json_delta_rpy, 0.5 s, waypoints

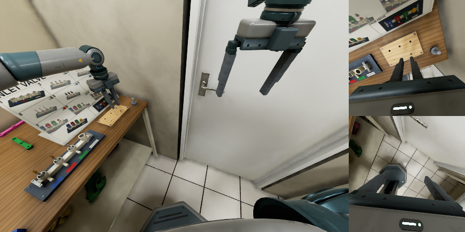R 392 -268 315, 0 0 -100, -12 -99 0, 128. L 691 229 84, -2 0 -100, 71 -71 -1, 23. Base. Camera 135 -15 513, 68 -12 -72, -18 -98 0

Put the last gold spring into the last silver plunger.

{"right": {"position": {"x": -0.6, "y": 1.0, "z": 0.4}, "rotation": {"roll": 0.0, "pitch": 0.1, "yaw": 0.8}}, "left": {"position": {"x": 17.3, "y": -10.4, "z": -32.8}, "rotation": {"roll": 0.1, "pitch": -1.0, "yaw": 0.0}}}
